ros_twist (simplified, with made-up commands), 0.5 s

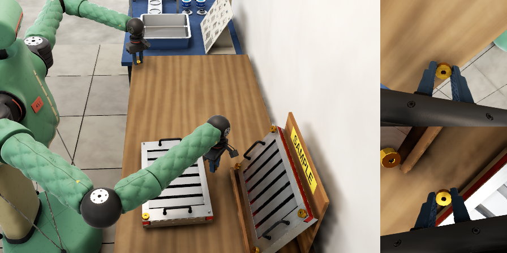R 862 -211 55, 0 0 -100, -52 -86 0, 24. L 481 568 50, 0 0 -100, -82 -58 0, 25. Base. Camera 747 -1232 1154, 1 75 -66, 100 0 2

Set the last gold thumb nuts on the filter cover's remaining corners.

right_twist: {linear: {x: -0.038, y: -0.200, z: 0.042}, angular: {x: 0.00, y: -0.01, z: 0.53}}
right_gripper: {position: 0.015}
left_twist: {linear: {x: 0.030, y: -0.224, z: 0.043}, angular: {x: 0.01, y: 0.01, z: 0.63}}
left_gripper: {position: 0.015}
cmd_vel: {linear: {x: 0.000, y: 0.000}, angular: {z: 0.002}}
